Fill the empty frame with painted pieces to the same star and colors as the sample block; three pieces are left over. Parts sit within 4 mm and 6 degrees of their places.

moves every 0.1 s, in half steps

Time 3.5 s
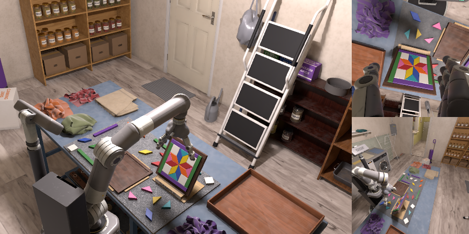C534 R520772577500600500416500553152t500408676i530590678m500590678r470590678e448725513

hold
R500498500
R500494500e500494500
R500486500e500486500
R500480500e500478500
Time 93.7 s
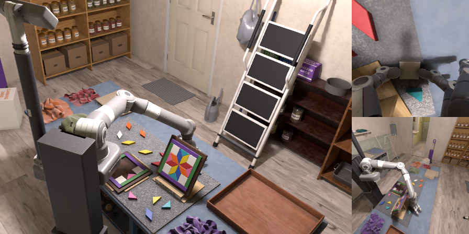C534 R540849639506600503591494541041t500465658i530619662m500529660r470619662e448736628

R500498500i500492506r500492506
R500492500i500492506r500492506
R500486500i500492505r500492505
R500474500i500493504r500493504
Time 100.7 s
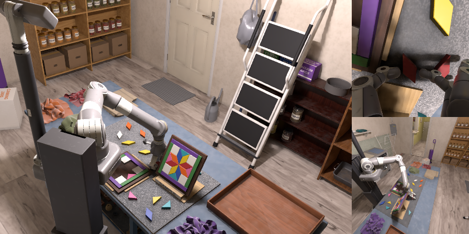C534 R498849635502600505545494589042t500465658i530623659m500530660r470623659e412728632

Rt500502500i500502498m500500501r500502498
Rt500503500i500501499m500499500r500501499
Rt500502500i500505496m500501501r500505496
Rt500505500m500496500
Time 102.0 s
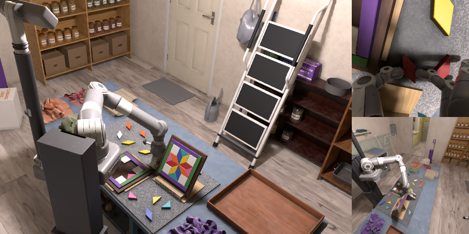C534 R498849635502600505545494589027t500472658i530622660m500522660r470621660e412728631

R500496500i500495504r500495504
R500490500i500496503r500494505
R500480500t500503499i500495504r500494504
R500464500i500495504
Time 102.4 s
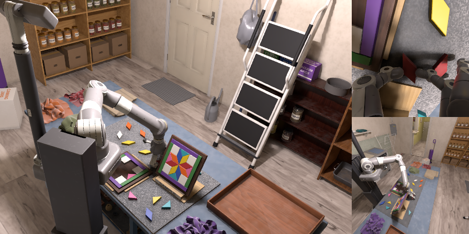C534 R497846635502600505545494589027t500472658i530617664m500522660r470615665e411726632

R496452497e484472499
R481460487500504500500t500502499i500499501r500498502e467472496
R457476476500510500500e454476493
R430486460500518500500i500501499m500496498e435480485
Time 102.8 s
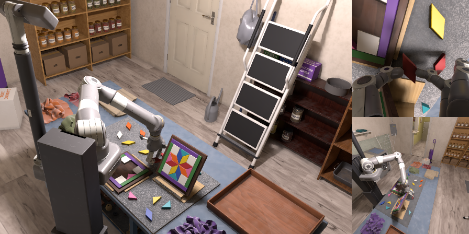C534 R493838632503600505549494587027t500472658i530614666m500522661r470612667e405720631

R409490448500522500500i500502498r500500499e415476476
R400494444500522500500e405482468
R402500443498524501500i500499500r500501499
R407508445498522501500i500496502r500499501
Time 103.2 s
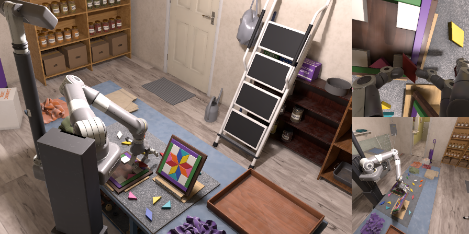C534 R469837619505600505565493575027t500472658i530614665m500522660r470612666e384716624

R415514452498520501500i500495503
R439518465499514503500
R463520478499508503500
R484516490
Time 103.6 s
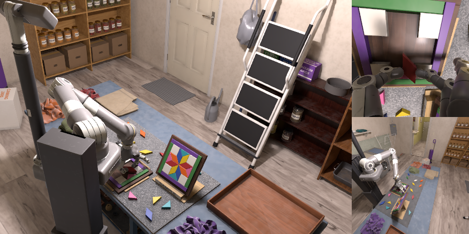C534 R457841612505600504572494569027t500472658i530610667m500522660r470610668e372716617

hold
hold
hold
R500502500
R500504500i500501500m500497498r500501499
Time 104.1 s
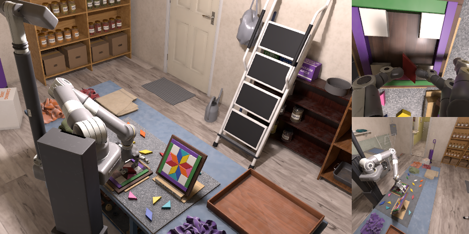C534 R457842612504600504572494569027t500472658i530610668m500522660r470610668e372717617

R502506499i500502499r500502499
R502508499i500502499r500503498
R500510500t500502500i500502499
R500510500i500502499
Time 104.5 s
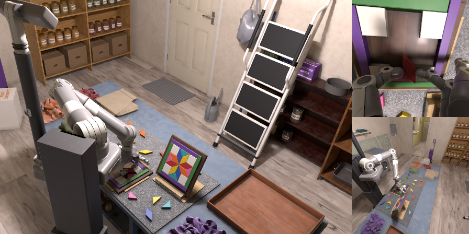C534 R457844612504600504572494569027t500472658i530613666m500522660r470613666e373718618

R502508499i500501499r500501499
R504508498i500501499r500501499
Rr500502499
hold
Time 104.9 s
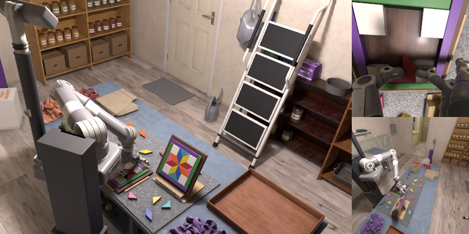C534 R457845611504600504572494569027t500472659i530614665m500522660r470614665e373720618

R500500500
Rr500501499
Rr500503498
hold
Rt500501499m500498499r500500499
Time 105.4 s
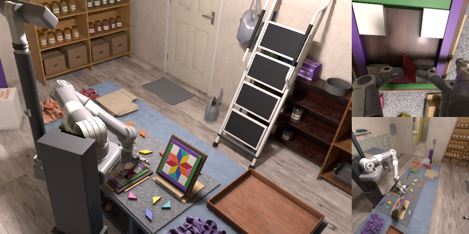C534 R457845612504600504572494569027t500472659i530614665m500522660r470618663e373720618

Rm500499500r500498501
R500498500t500499500m500501500r500498501
R500494500t500498500m500502500
R500492500t500496500m500504500e491500495
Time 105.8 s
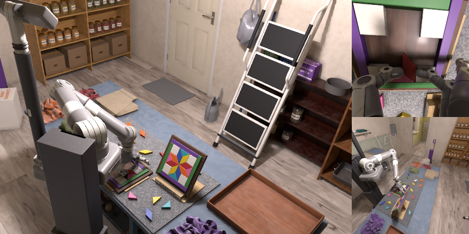C534 R457844612504600504572494569029t500471658i530614665m500523660r470616664e373719618

R500486500t500491500i500504497m500511500r500504497e494496496
R504482503500498500500t500493500i500507494r500506495e500484500
R518480520500496500500t500496500i500508494r500507494
R536482538500492500500i500506495r500505496
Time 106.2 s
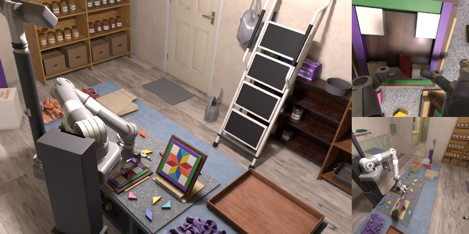C534 R460840615504600505570494571045t500464658i530622659m500533660r470622659e374717618

R561486562500486500500i500504497r500504497
R578490580500482500500
R588492586500482500500i500503497e577510536
R592494585500482500500i500502498e580516533
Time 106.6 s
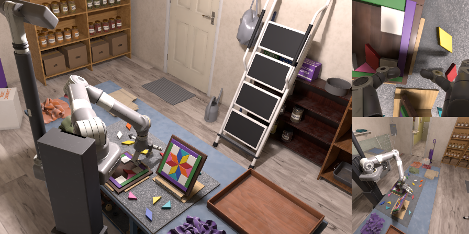C534 R478838632503600504560495580046t500464658i530623658m500533660r470625657e389717626

R594494579500482500500e581516530
R596494576502484499500i500503497
R600496570502484499500i500503497
R604496563502482499500
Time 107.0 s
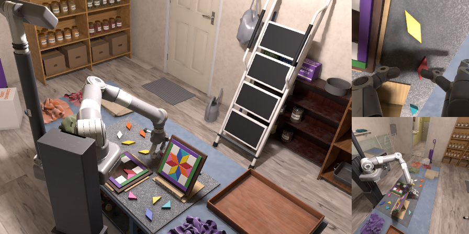C534 R500837648502600504549495587046t500464658i530623659m500534660r470625657e410720632

R610498554504470498500e605518510
R615500540504458498500e610518503
R619502521502446499500e622514495
R623502501502440499500e624508485
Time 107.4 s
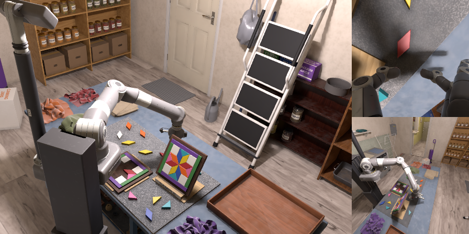C534 R522837655501600505521495598046t500464658i530622659m500534660r470625657e436724632

R618502477504456498500e617510479
R610504452504478498500e599514475
R597506429502502499500
R581506414502520499500
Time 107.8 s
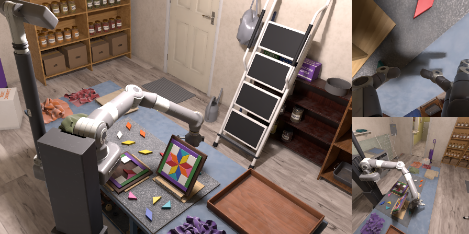C534 R547838645500600505502495600046t500464658i530622659m500534660r470625657e459727626

R556508404502532499500
R534508404502538499500e522504490
R514518427501532497500
R500528458499522498500
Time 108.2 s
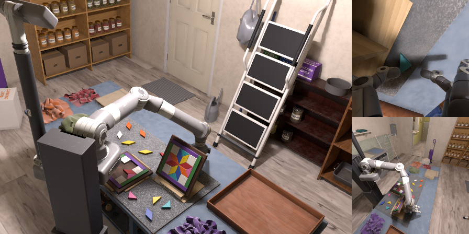C534 R556841626501600506526493596046t500464658i530622659m500534660r470625657e466728623

R496520482
R497506495500504500500
hold
R500500500
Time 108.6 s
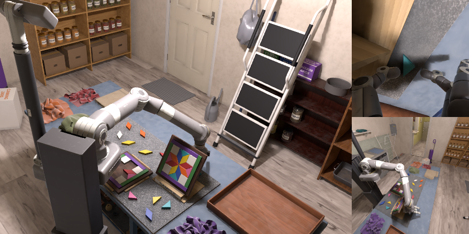C534 R555843623502600506532494595046t500464658i530622659m500534660r470625657e466729623

R500502500t500503500i500502498m500497500
R500510500t500499500i500501499m500498499r500498501
R500520500t500499500i500499500r500496503
R500522500t500502499i500504496m500499500r500501499
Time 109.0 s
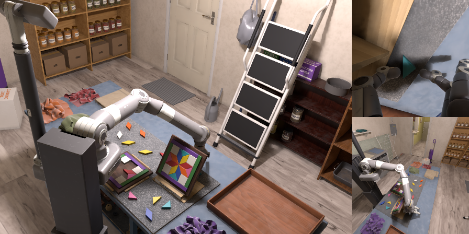C534 R555846623502600506532494595044t500464658i530619662m500531659r470622659e467730622

R502518499i500505496
R500512500i500505496
R500506500t500501500i500505496
R500502500i500501498
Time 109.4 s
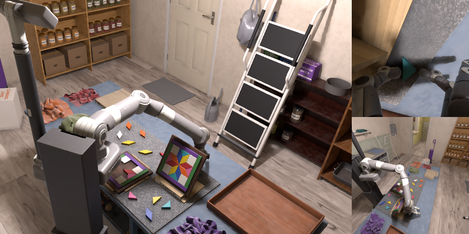C534 R555849623502600506532494595041t500467658i530624658m500531660r470625657e468732622

Ri500501499
hold
hold
Rt500505500m500495500
hold
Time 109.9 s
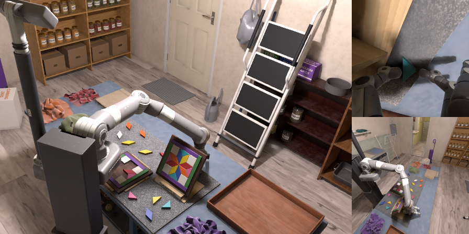C534 R555849623502600506532494595037t500469658i530625657m500529660r470625657e468732622

Rt500505500m500495500
Rt500504500m500495500
Rm500495500
Rt500503500m500495500
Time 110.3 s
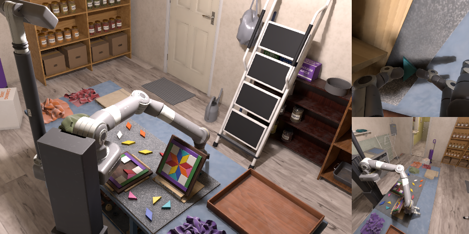C534 R555849623502600506532494595027t500473658i530625657m500523660r470625657e468732622

Rt500503500m500495500
Rt500500499i500498501m500498499r500499501
Ri500495504m500497498r500494505
Ri500493506r500493506
Rt500502499i500494505m500496498r500492506
R499498498i500493506m500496499r500492506
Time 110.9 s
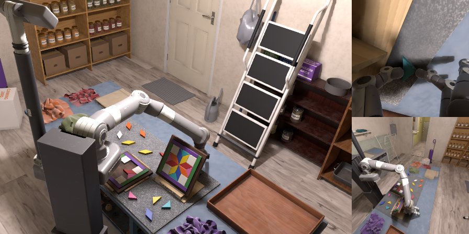C534 R555849623502600506532494595027t500472658i530620661m500522660r470619661e467732622

R499492498i500494505r500493505
R500486500
R501474502i500499501r500497502e489490505
R500456500i500502499
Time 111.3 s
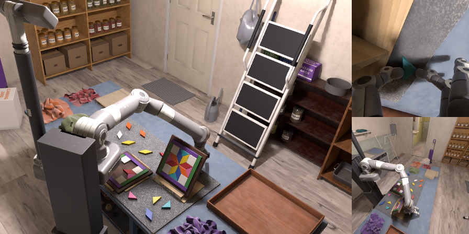C534 R556845623502600506532493595027t500472658i530613666m500522660r470612667e466731623

R503456512i500503498
R510472535500504500500
R515488559498520501500
R513492583498544501500e493534499
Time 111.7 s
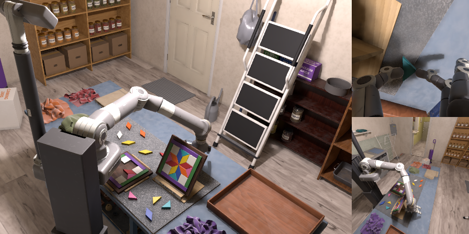C534 R558838630502600506538494592027t500472658i530616665m500522660r470611667e466728623

R503494594500558500500e485546501
R488494595502562499500e479536503
R473494586502564499500e472524507
R460496579502564499500e465520510
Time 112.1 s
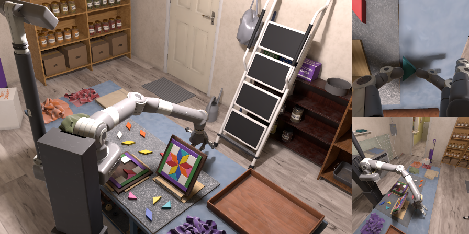C534 R556837651504600503576495564027t500472658i530616664m500522660r470611667e462736624

R448496572502564499500
R438496561502564499500
R430496549502564499500
R423496539500564500500e430512516
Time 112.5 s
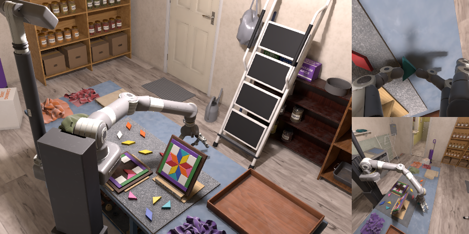C534 R542836665506600501598494519027t500472658i530616664m500522660r470611667e451739627

R418498528500564500500e425516514
R413500517500564500500e417512511
R410500508500564500500e415510508
R407500496500564500500e414506506
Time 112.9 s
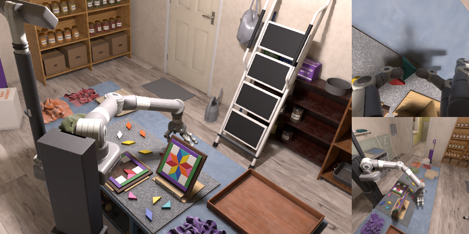C534 R523836669507600499595493469027t500472658i530616664m500522660r470611667e432742630

R405500486499564503500e411508499
R405500477499562503500e410512492
R407500469498564501500e410510488
R409502459498564501500e412510483
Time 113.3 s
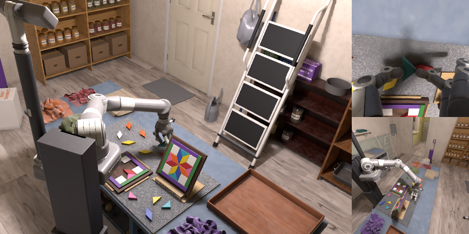C534 R504836666505600497573494431027t500472658i530616664m500522660r470611667e410744628

R410504452499564503500e414510477
R413504444499564503500e416510474
R418504440498564501500e422508471
R423504437497564504500e427504468
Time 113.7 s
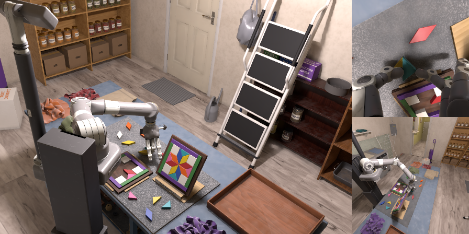C534 R482836653503600495524495403027t500472658i530616664m500522660r470611667e390746622

R429504436497564504500e438494472
R435506434499564503500e442478477
R440506436498564501500e452464483
R446506439496564502500e457476481
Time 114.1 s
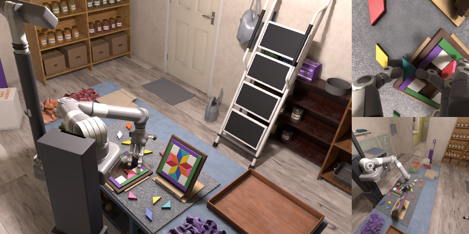C534 R467837639499600495474495404027t500472658i530616664m500522660r470611667e376742616

R457506447497562504500e465498477
R468508456498558501500e475490485
R475510466498550501500e488472499
R483516479499534503500e496486502
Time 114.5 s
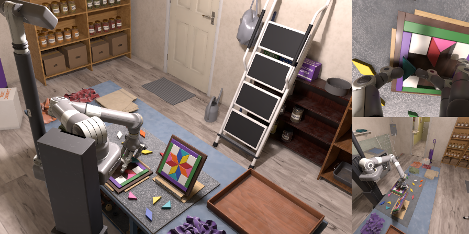C534 R459839629497600496434495425027t500472658i530616664m500522660r470611667e369739613

R493516490498518501500e500500500
Re502506499
hold
hold
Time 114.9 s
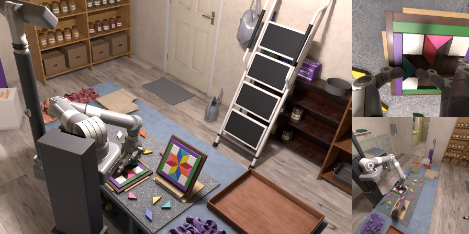C534 R458841627496600496428494431027t500472658i530616664m500522660r470611667e369740612

R503504501500500500500
R503506501
R500506500t500502500i500501499
R500508500m500497498r500501499
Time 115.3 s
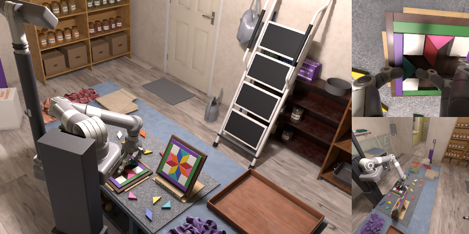C534 R458842628496600496428494431027t500472658i530616664m500522660r470611667e369741612

R500510500r500502499
R500508500i500499500
R501506502r500502499
R501504502i500498501r500501499
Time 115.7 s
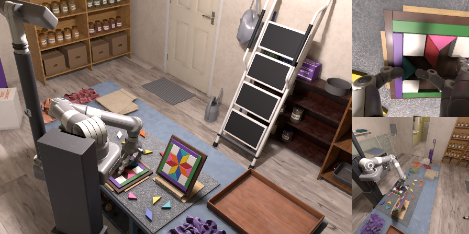C534 R458844628496600496428494431027t500472658i530615664m500522660r470613666e370742612

R503504501m500498499r500501499
hold
R500500500m500497499r500501499
hold
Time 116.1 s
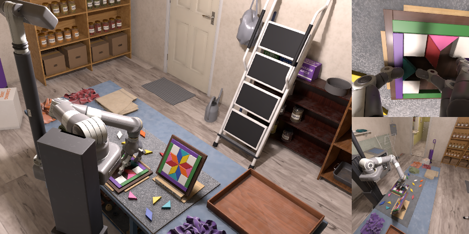C534 R458845628496600496428494431027t500473658i530615665m500522660r470614665e370742612

R500500500
hold
Rt500501499m500498499
Rt500501500m500499500
R500498500t500499500m500501500
R500494500t500497500m500502500
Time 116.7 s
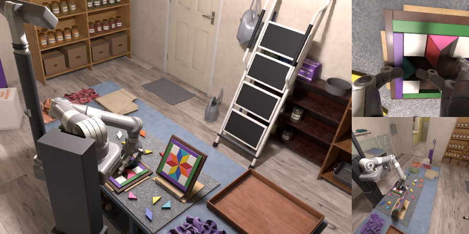C534 R458844628496600496428494431027t500472658i530615665m500523660r470615665e370742612

R500492500t500496500m500504500
R500488500t500491500i500504497m500510500r500504497
R500482496500502500500t500493500i500507495r500507495
R502480477500510500500i500508494r500508494
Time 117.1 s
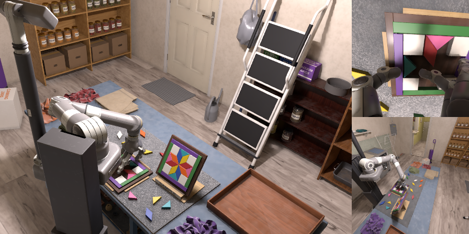C534 R458841627496600496427494432043t500465658i530620661m500532660r470620661e369740613

R509480454500520500500t500498500i500506495r500506495
R519480424500532500500e508492507
R529482404500542500500r500502498e525500515
R541486400501548502500i500501499e540504527
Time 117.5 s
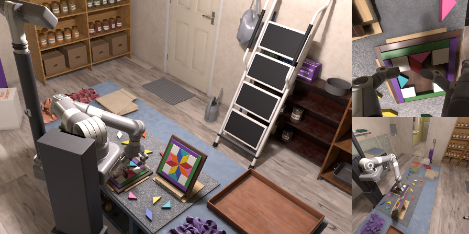C534 R463837609495600498411495454046t500464658i530624657m500533660r470624657e371738614

R553490403498550501500e565510538
R563494410498550501500e583516542
R569496413498550501500e599520544
R574498418498550501500e612524539
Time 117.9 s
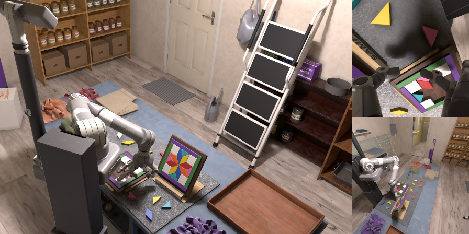C534 R477836589494600500400494492046t500464658i530624657m500533660r470624657e389741623

R578500422500550500500e620524533
R582502425500550500500e625526524
R583506427500550500500
R583508427499550498500
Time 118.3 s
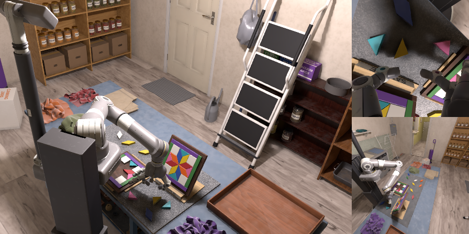C534 R495836572494600502405493532046t500464658i530624657m500533660r470624657e419747629

R581510428499548498500
R574512429499546498500e610532480
R565516431499544498500e593536473
R544524448499532498500e563534474
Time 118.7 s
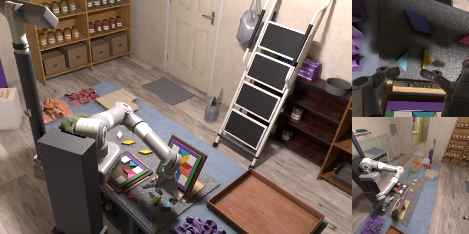C534 R510839558494600504420493560046t500464658i530624657m500533660r470624657e445753624

R525530468499518498500e531530481
R511522486499508498500
hold
hold
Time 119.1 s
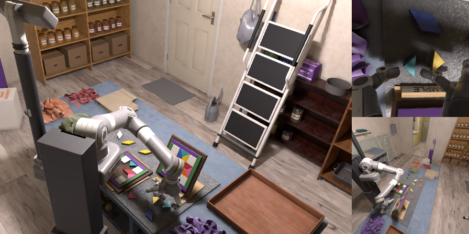C534 R513844553495600504426493567046t500464658i530624657m500533660r470624657e450757621

hold
R500510500m500499500
R502520499i500497503m500498499r500497503
R502520499t500502500i500501500m500498500r500501500
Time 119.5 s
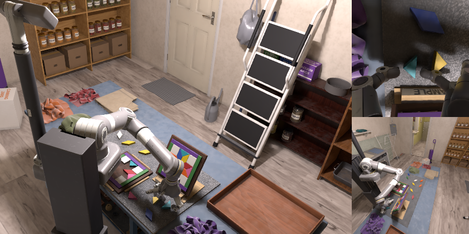C534 R513846553495600504425494566045t500464658i530624658m500532660r470623658e450759621

R500518500t500501500i500499501m500498500r500500501
R498512501i500498501m500499500r500497503
R500506500t500501499i500501499r500500499e504492503
Rt500499500i500502498m500498500r500500499e506488504
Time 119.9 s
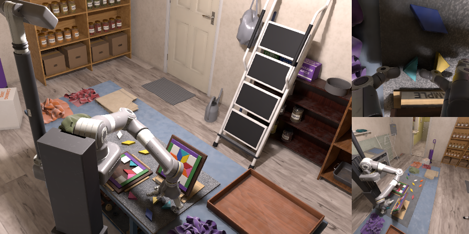C534 R513849553496600504425494566043t500465658i530620661m500531660r470621660e450759621

Ri500502498r500500499
Rt500502500i500505496m500500501r500503497
Rm500501500r500503497
Ri500505495m500496500r500507494
